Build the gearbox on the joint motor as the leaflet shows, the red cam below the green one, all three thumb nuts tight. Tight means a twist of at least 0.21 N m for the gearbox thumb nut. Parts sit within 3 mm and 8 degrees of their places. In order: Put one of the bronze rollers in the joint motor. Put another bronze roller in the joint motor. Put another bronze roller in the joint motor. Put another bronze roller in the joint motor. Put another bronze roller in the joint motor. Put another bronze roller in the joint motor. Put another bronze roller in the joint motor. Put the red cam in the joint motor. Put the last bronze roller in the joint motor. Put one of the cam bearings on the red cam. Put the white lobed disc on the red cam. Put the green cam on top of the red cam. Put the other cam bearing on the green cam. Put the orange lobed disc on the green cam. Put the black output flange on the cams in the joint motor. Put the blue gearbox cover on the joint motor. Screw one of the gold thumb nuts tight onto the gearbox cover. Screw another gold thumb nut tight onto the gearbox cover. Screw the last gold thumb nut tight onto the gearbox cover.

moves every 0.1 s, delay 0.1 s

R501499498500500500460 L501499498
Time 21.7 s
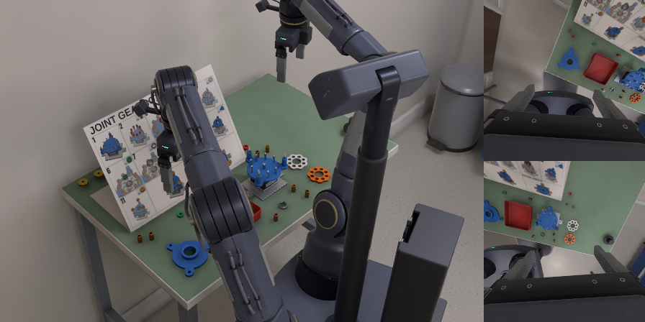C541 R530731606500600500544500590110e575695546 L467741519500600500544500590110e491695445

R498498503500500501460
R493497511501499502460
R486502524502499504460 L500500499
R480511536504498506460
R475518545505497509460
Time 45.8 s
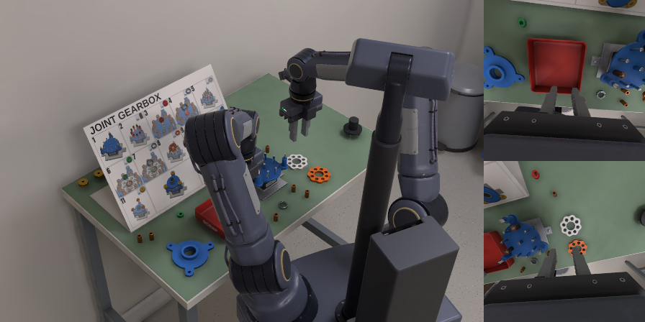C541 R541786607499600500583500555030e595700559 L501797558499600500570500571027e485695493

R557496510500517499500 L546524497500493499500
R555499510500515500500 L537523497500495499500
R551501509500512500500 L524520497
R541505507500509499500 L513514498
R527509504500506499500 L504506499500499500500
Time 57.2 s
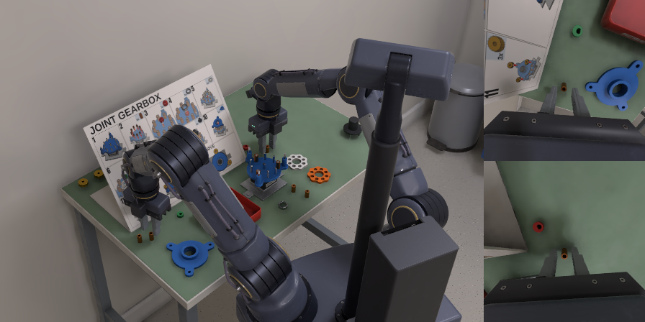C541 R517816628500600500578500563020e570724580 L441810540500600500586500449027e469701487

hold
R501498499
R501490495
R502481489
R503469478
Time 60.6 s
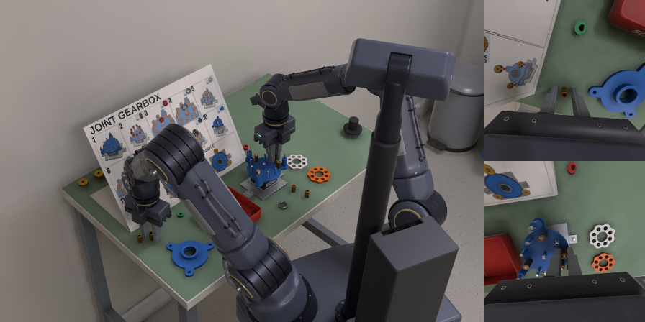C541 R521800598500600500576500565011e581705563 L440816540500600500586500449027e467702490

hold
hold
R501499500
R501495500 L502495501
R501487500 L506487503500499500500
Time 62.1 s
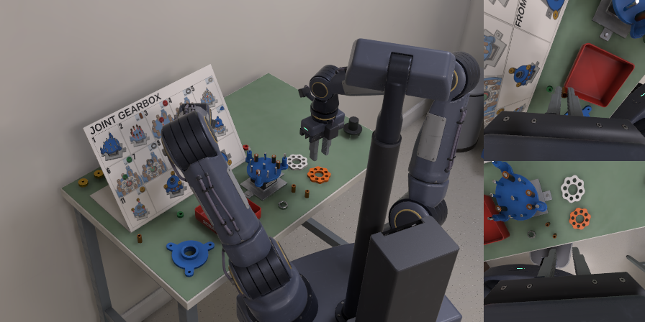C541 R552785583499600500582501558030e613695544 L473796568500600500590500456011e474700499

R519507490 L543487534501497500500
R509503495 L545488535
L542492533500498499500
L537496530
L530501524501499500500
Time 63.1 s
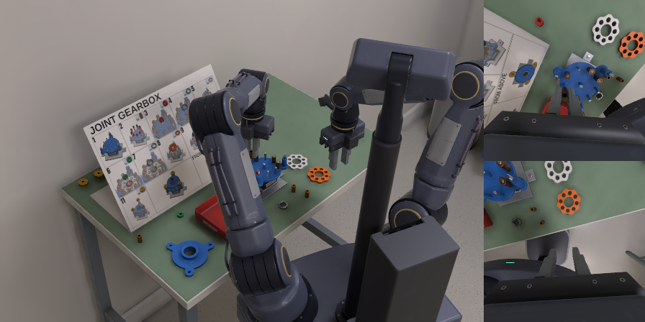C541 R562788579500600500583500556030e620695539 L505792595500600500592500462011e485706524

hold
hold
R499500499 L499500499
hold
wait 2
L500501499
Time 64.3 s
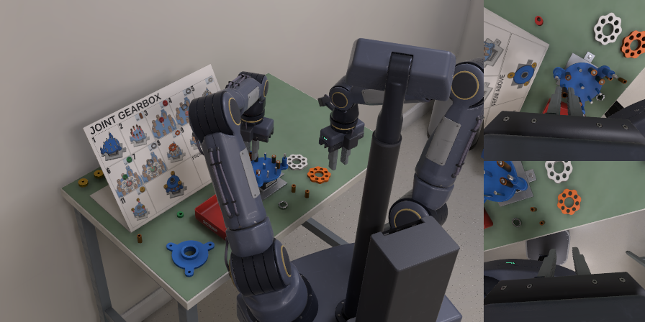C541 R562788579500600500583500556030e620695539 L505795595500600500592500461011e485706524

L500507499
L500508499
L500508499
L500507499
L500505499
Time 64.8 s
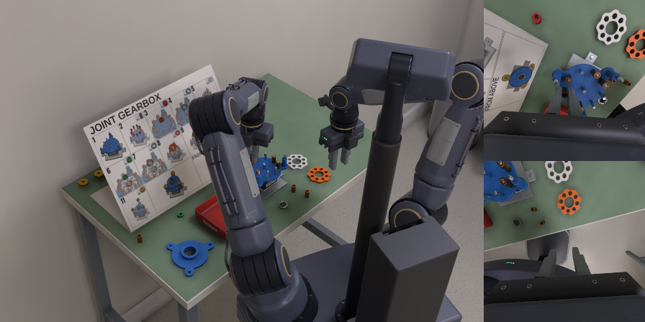C541 R562788579500600500583500556030e620695539 L505799595500600500592500461011e485707526

L500503498
hold
hold
L500500499499500500510
L500500499499500500505
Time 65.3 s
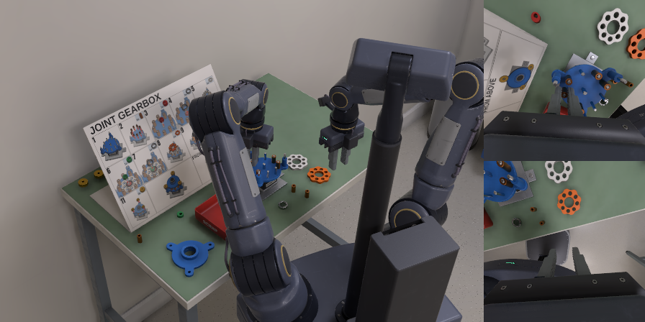C541 R562788579500600500583500556030e620695539 L505800595500600500592500461011e485708526

hold
hold
R496502499500500500497 L500495499
R489506500500499500500 L500488499
R480515501500496500500 L496481496501499500500
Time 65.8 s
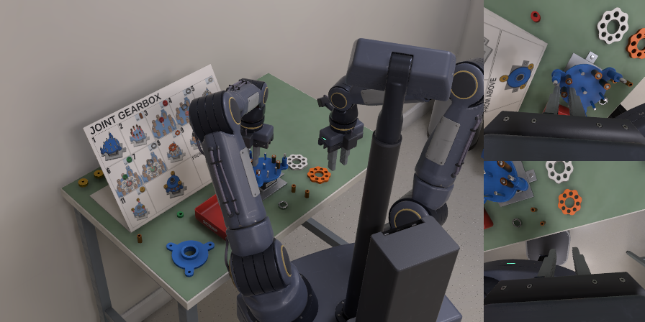C541 R561789579500600500583500556030e619695539 L505799594500600499592500461016e485708526

R472527501500492500500 L490477491501497500500
R468535501500490501500 L478479483500493500511
R469536501500490501500 L465485473500489500500
R476530501501493501500 L456493465500485500500
R484524500501495500500 L453499462500483500500
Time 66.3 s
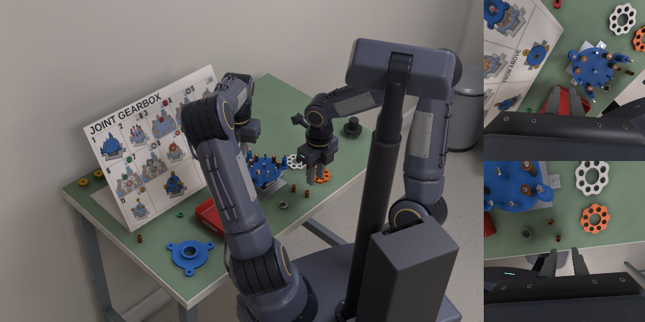C541 R547804580500600499574500568027e603696551 L493790586500600501596500473016e482703516

R491514500 L454503463499482500500
R497506500500499501500 L454506463499480500500
L455508464500479500500
L454510464500479501500
L454512464500479501500
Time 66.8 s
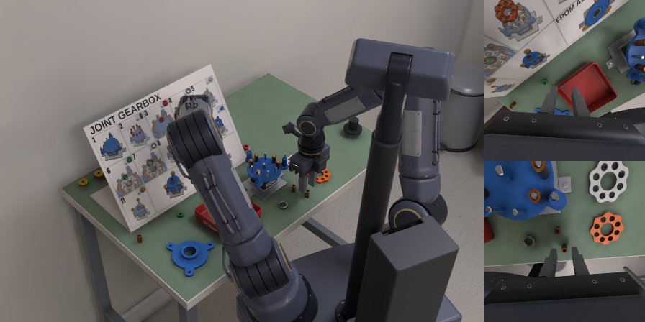C541 R543810580500600500571500570027e596698555 L469793566500600500600499509027e477699498

L456513465500480500500
L455514464500480500500
L456516465499482500500
L458518467499484500500
L461519469500487501500
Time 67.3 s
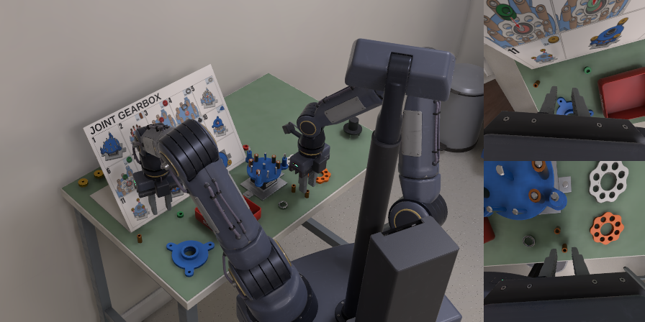C541 R543810580500600500571500570027e596698555 L445801547501600500590499543027e474699489

L470518475500490501500
R501500499 L480517482500493501500
L489512491
L496505496500499500500
L500500499
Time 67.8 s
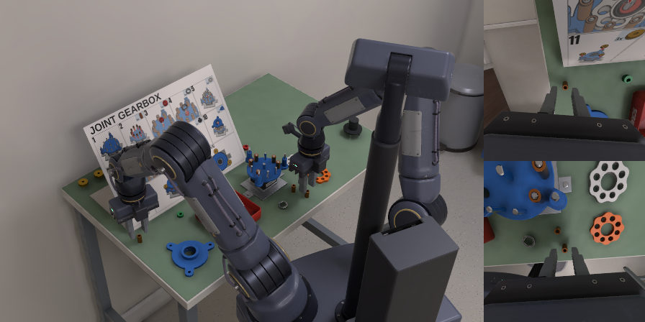C541 R543810580500600500571500570027e596698555 L433810537500600500583500555027e470701490

hold
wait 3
L502499500
hold
L502499500
L501499500
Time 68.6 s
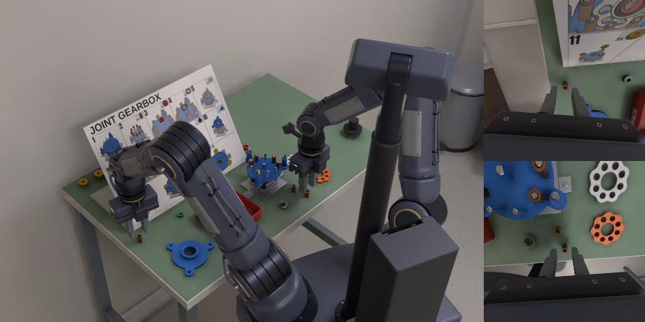C541 R543810580500600500571500570027e596698555 L433810538500600500583500555027e470701490

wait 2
R501503499
R501506499
R501509500
R502510500
R502509499
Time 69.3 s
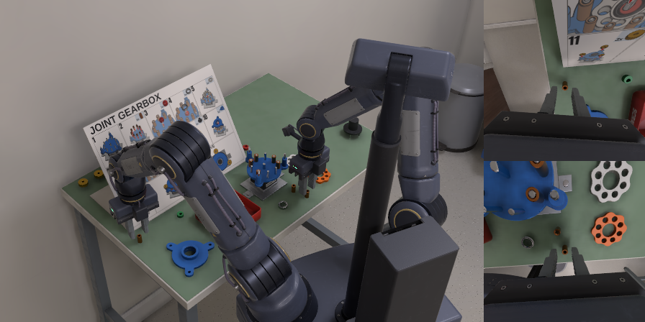C541 R543812580500600500571500570027e595699556 L433810538500600500583500555027e470701490

R501507499
R501504499
R501502499500500500473
hold
hold
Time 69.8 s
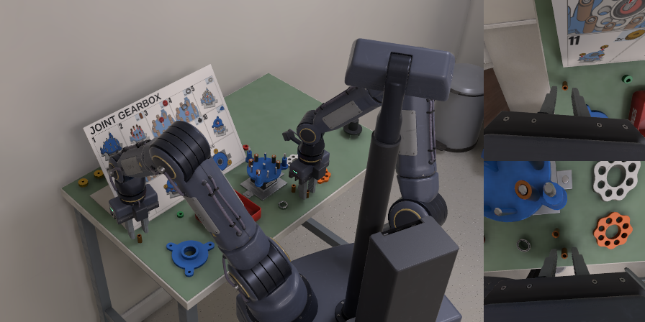C541 R543816580500600500571500570027e593700558 L433810538500600500583500555027e470701490

hold
hold
hold
hold
hold
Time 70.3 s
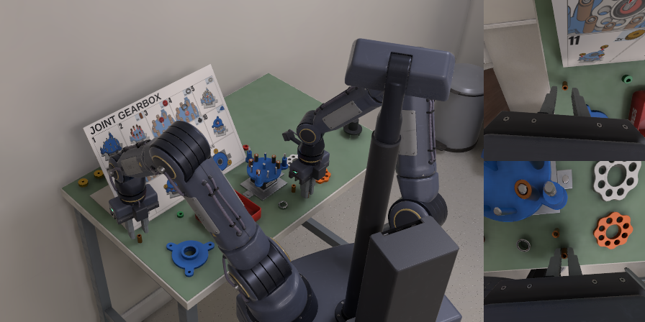C541 R543816580500600500571500570011e593700558 L433810538500600500583500555027e470701490

R500498500
R498490500
R494479500500499500500
R484468501500497500500
R472460503500496500500
R463459504500495500500
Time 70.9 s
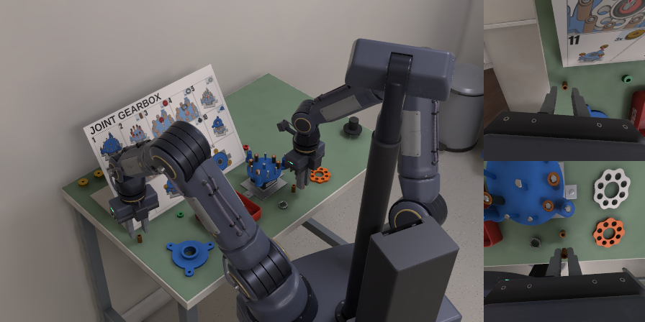C541 R538805580500600500569500572011e595699555 L433810538500600500583500555027e470701490

R458462504500494500500
R460471504500495500500
R466482504500497500500
R476496503
R487507501500499500500
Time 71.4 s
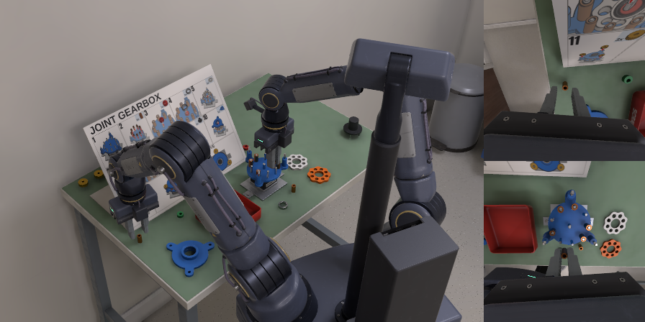C541 R518790582500600500564500577011e586700556 L433810538500600500583500555027e470701490

R496507500
R500503500
R501500500501500501500
hold
hold
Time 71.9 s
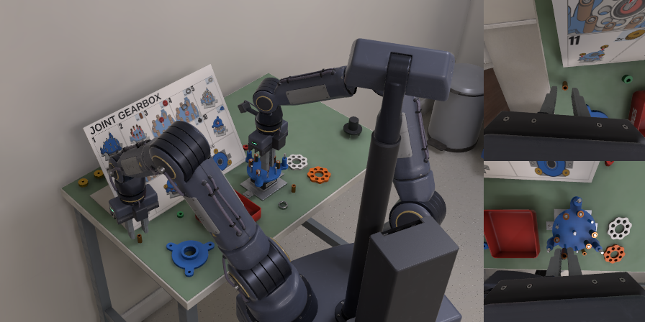C541 R516793583500600500563500578011e582701557 L433810538500600500583500555027e470701490

hold
hold
R502499500
hold
hold
R502499499
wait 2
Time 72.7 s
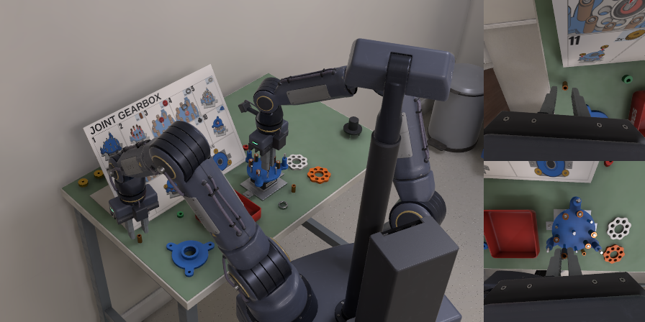C541 R516793583500600500563500578011e583701557 L433810538500600500583500555027e470701490

R501501500 L501502501
R502503500 L501506502
R502504499 L501509501
R502504499 L501509500
R501505499 L501508500
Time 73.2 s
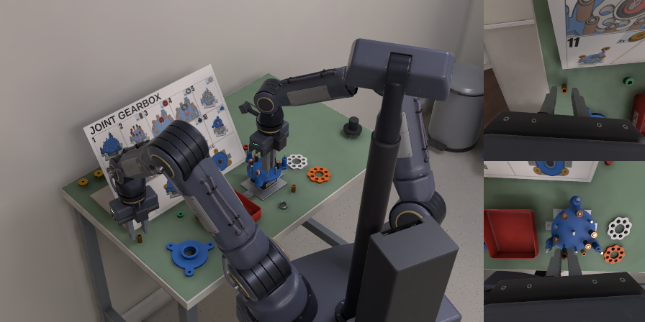C541 R516794583500600500563500578011e583701557 L433812538500600500583500555027e469701492

R501507500 L501506500
R501508500 L501504500
R501508499 L501502499
R501508499500500500500
R501508500
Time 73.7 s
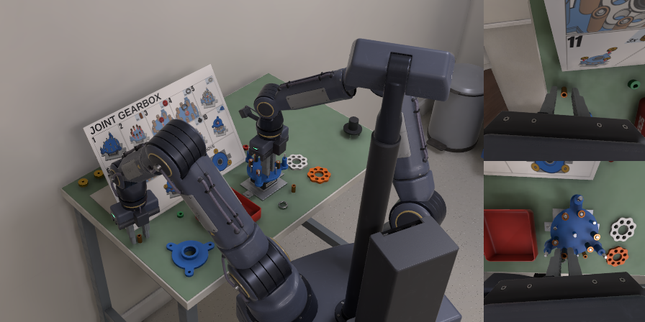C541 R516798583500600500563500578011e581702558 L433815538500600500583500555027e468702494

R501505500 L501499500
R501502499
hold
hold
R501500499500500500510 L501499500500500500473
R501500499500500500505
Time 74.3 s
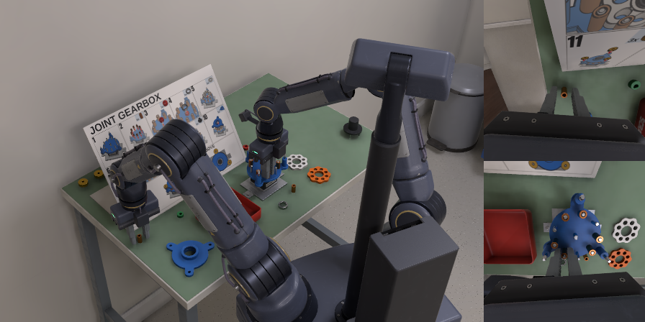C541 R516800583500600500563500578011e580703559 L433816538500600500583500555027e468702494

hold
hold
L501499499
hold
hold
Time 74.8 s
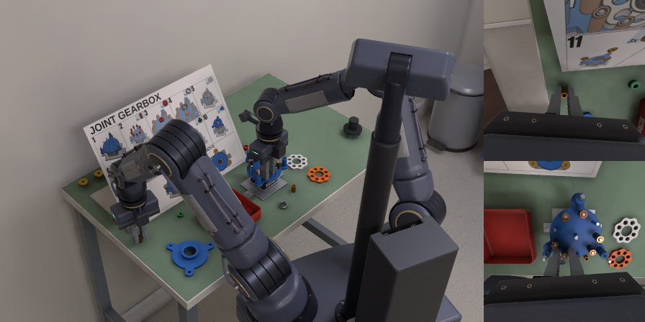C541 R516800583500600500563500578016e580703559 L433816538500600500583500555011e468703494

hold
R502495500 L503495501
R502488500 L507487503500501501500
R507480499500501500500 L517480510500502501500
R517476498500503500500 L531476519500504500500
R532475496500506500514 L542475526500507500500
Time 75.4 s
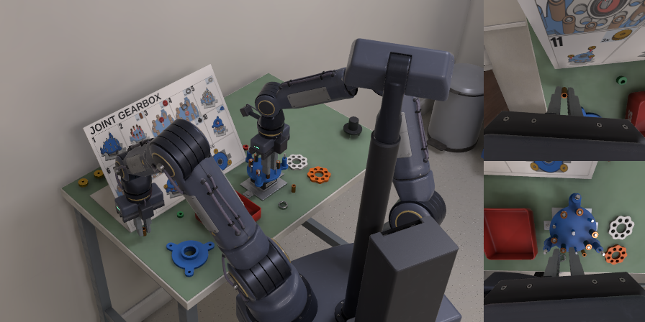C541 R518795582500600500564500577016e582702558 L438810542500600500584500554011e470701492

R547478495500509500500 L546477529500508500500
R558481494500511500500 L548479530500509500500
R561486494500512500500 L548481531500509499500
R560492493500511500500 L549483531500510499500
R557497493500510500500 L549484532500511500500
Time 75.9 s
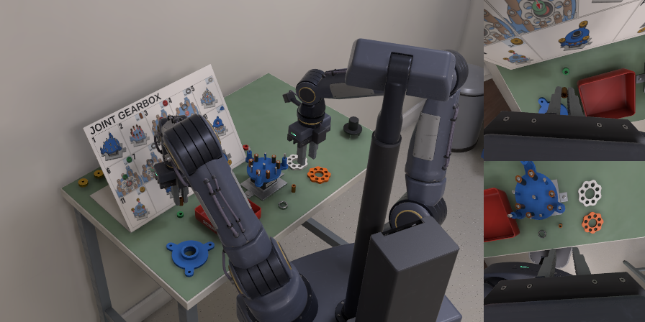C541 R545785580499600500577500564030e605695547 L462799558500600500592500540011e476698493

R547503495499508499500 L549485532500511500500
R532510496499505499500 L550486532500510500500
R517510498500503499500 L549487531500510499500
R507505499 L549488531501509499500
L546492530501508500500
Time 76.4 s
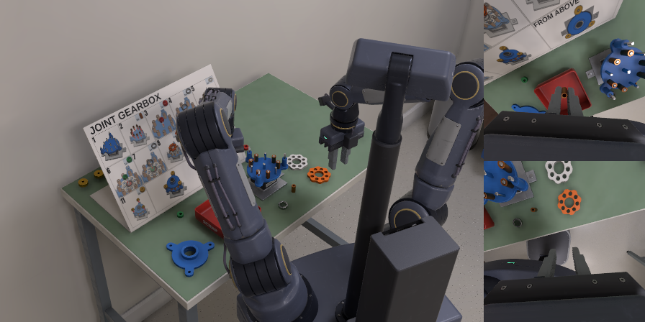C541 R562788579500600500583500556030e620695539 L487791576500600499598500521011e480699504

L544495528500506500500
L535501522500504500500
L522507513501503500500
L511508506
L504504502
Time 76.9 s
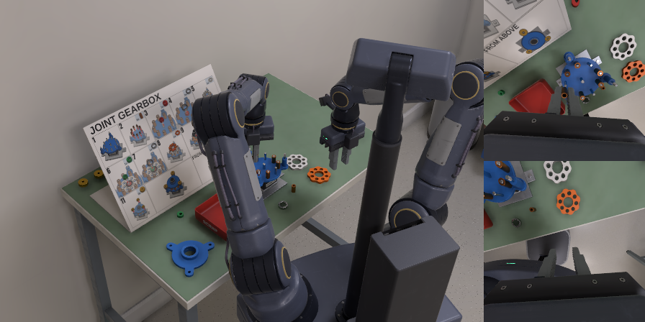C541 R563788579500600500583500556030e620695539 L505792588499600500599501513011e487702518

hold
hold
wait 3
R499500498 L499499498
L498499498
hold
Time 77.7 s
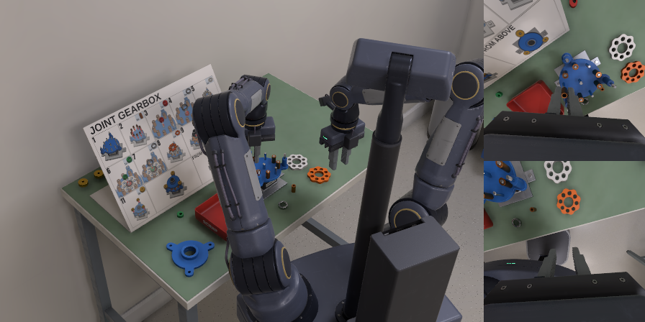C541 R562788579500600500583500556030e620695539 L505792588500600500599500513011e487702518

L500500499
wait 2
L500501499
L500503500
L500504500
L500504500
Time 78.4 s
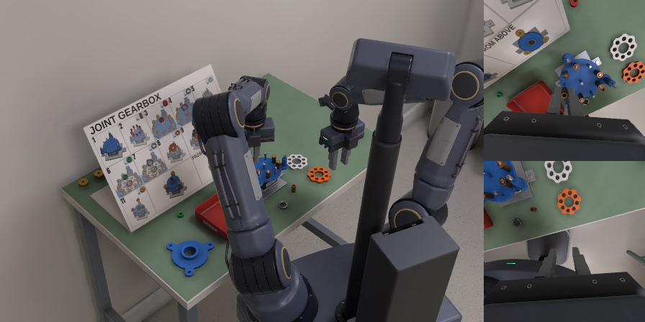C541 R562788579500600500583500556030e620695539 L505793588500600500599500513011e487703519

L500505499
L500507499
L500508499
L500508499
L500507499
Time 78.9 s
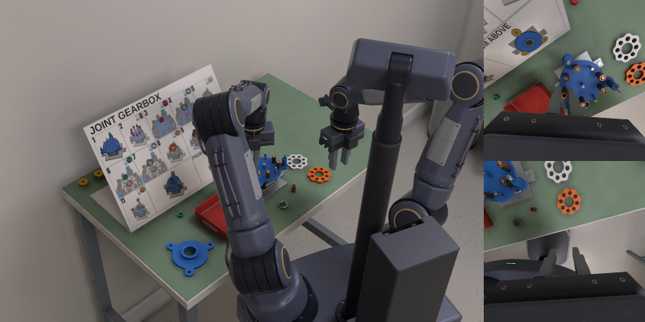C541 R562788579500600500583500556030e620695539 L505797588500600500599500513011e487703520

L500507499
L500505499
L500503499
hold
hold
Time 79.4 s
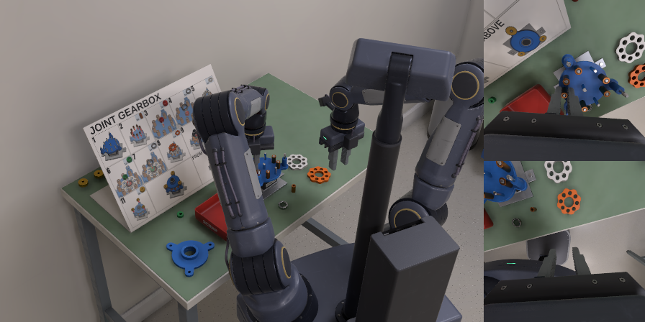C541 R562788579500600500583500556030e620695539 L505800588500600500599500513011e487704522

L500500499500500500510
L500500499500500500505
hold
hold
hold
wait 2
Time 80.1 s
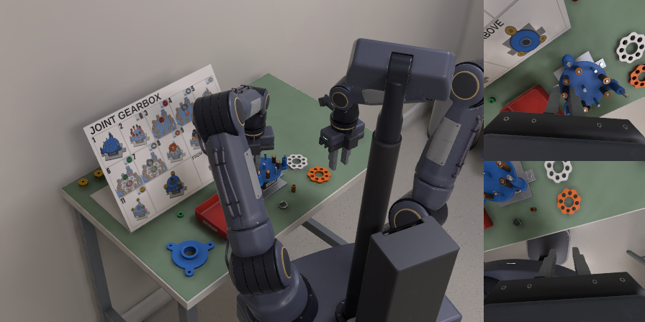C541 R562788579500600500583500556030e620695539 L505800588500600500599500513016e487704522

hold
R494502501500499500497 L500495499
R485506503501498501500 L500488499
R472515506503495502500 L497479495502501499500
R460525509505491504500 L492471488504502498500
R454532510506489505500 L483467479508504497524
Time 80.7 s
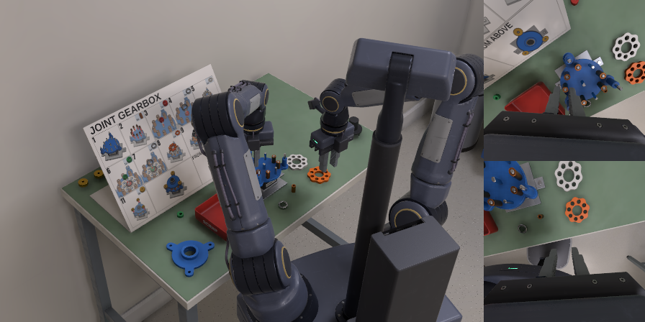C541 R554793581498600502580500560027e615695543 L504794587500600502599499512016e487703519

R455535511506489505500 L473469470512506497500
R463531508505491504500 L464474465514507496500
R474525505503494503500 L459478464516507494500
R485515503502497502500 L457481466517508492500
R494507501 L454483468518509491500
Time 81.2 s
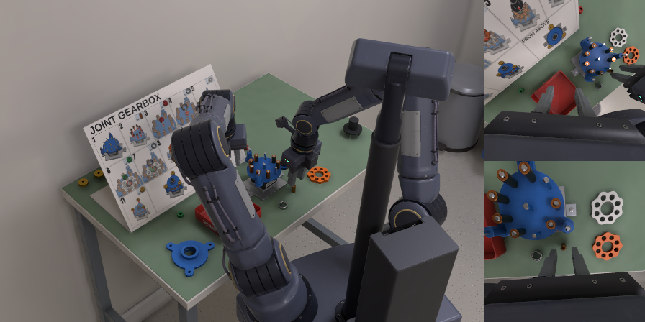C541 R534809585491599509570500572027e595698555 L487780571510596526599490499040e480696486

R500501500 L454486473517509490500
L451488475518510488500
L449489479518510487500
L448490482518510487500
L445492485518510486500
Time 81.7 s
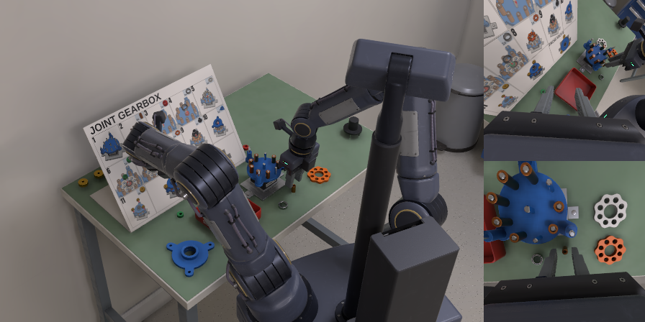C541 R534810586491599509569500572027e593699556 L461773557536578552593473477040e483696468

L445495488517510484500
L445499491515510484500
L444502494513510484500
L446507498511509484500
L446514502510509484500
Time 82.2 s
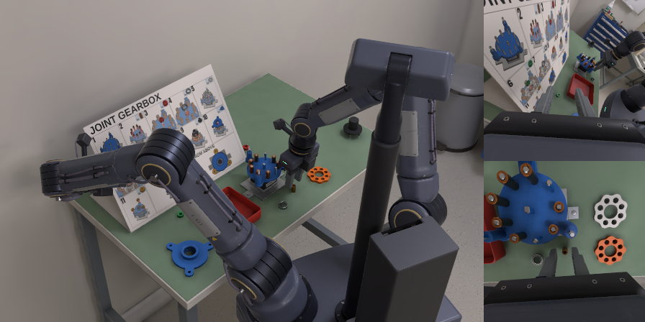C541 R534810586490599509569500572027e593699556 L431772551563548561578459452040e463705490

L454523504509508486500e441568518
L464531506507507487500e448571503
L476532505505504490500e461561496
L489528503503502493500e476544495
L498518502502501496500e487526496
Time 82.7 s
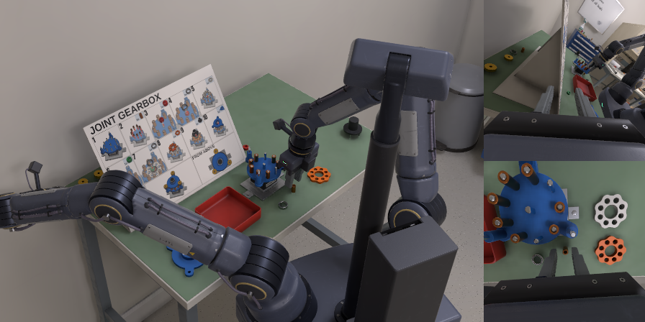C541 R534810585491599509569500572027e593699556 L410786552578525558561451438040e434738497

L501508501
hold
hold
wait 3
R502499500 L503498501
hold
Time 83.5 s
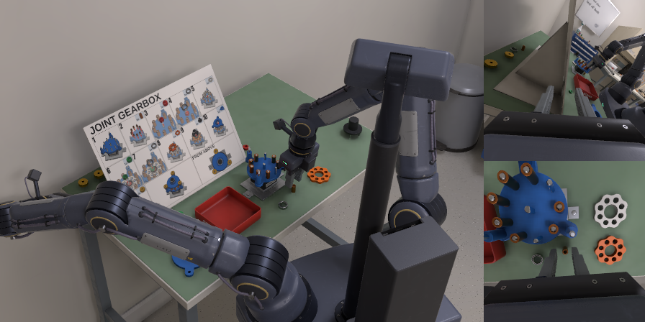C541 R534810585491599509569500572027e593699556 L410789553579522557560450437040e431744496

hold
L502499500
hold
hold
R501502499
R502506499
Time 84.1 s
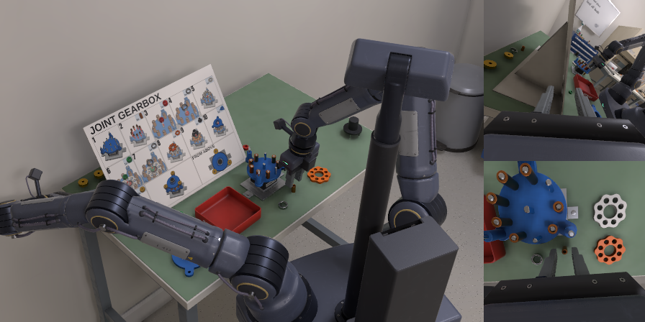C541 R534810586491599509569500572027e593699556 L410789553579522557560450437040e432744496

R502509499
R501510500
R501509500
R501507500
R502505499
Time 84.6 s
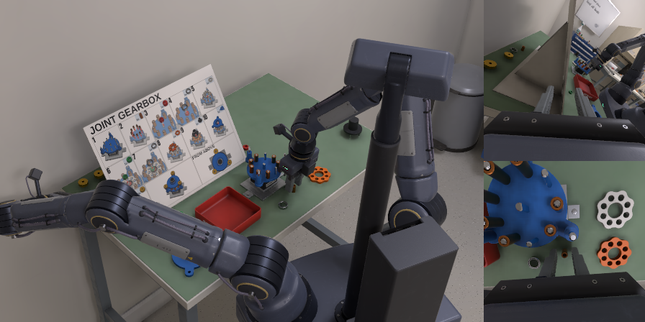C541 R534814586491599509569500572027e590700558 L410789553579522557560450437040e432744496

hold
R501501499
R501500500500500501473
hold
hold
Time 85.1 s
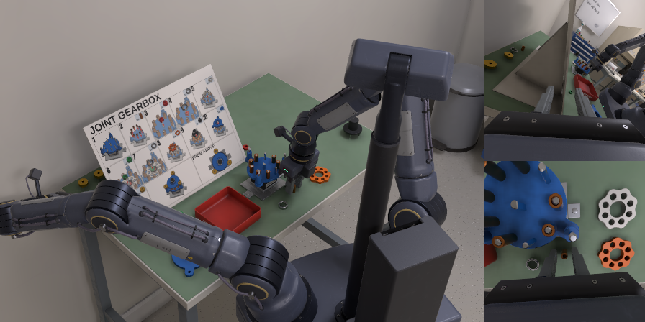C541 R534816586490599509570500572026e590701559 L410789553579522557560450437040e432744496

hold
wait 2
R501499499
R501491499501499500500
R501480499501497500500
R499465501500493500500
